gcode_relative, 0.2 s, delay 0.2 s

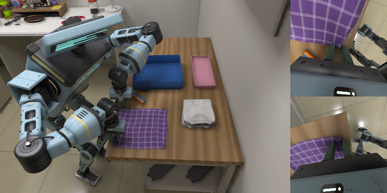R 431 -203 19, 1 0 -100, -94 -33 -1, 24. L 356 4 20, 0 1 -100, -94 -34 0, 24. Base. Camera 871 -722 874, -34 66 -67, 91 42 -5

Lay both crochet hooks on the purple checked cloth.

T1 G91 G1 X0.1 Y-0.1 Z5.7 A0.0 B0.0 C0.0 S32.1
T2 G91 G1 X1.3 Y9.9 Z20.8 A0.1 B0.0 C3.0 S47.9
